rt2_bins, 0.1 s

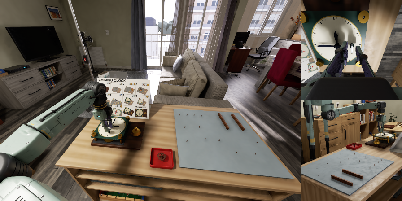R 729 158 117, 0 -1 -100, -97 26 0, 22. Base. Camera 244 -14 605, 82 -13 -56, -16 -99 0

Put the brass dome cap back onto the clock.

0 135 138 135 128 128 128 195 128 128 128
